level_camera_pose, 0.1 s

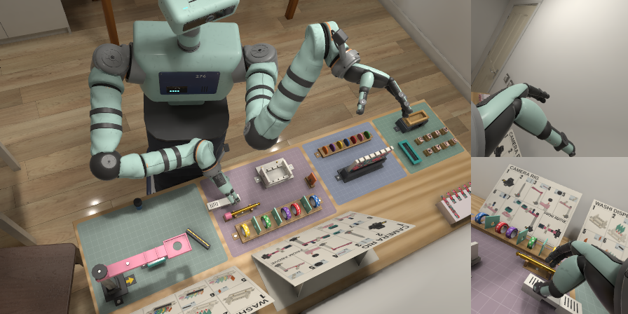R 147 1106 473, 46 89 -1, 35 -19 -92, 40, tips 13 13 104, 18 66 105, 4 66 105. L 370 513 417, 7 12 -99, -100 3 -7, 81, tips 13 10 103, 18 -89 104, 3 -89 105. Base. Camera 1172, 12 87 49, 99 -14 0
R537777368546589499535481408040t500500500i500500500m500500500 L592628354507512401400503493081t500500500i500500500m500500500 B500500500

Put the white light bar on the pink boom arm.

R537780368546589499535481408041i500501500
